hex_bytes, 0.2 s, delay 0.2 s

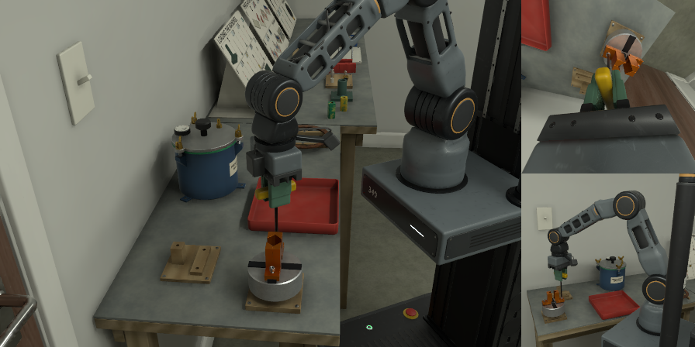R 10 487 794, 0 100 1, 41 1 -91, 15. Base. Camera 679, -2 48 87, 100 4 0

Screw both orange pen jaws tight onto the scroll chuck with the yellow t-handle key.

8018068018057FAD30FEA800800800
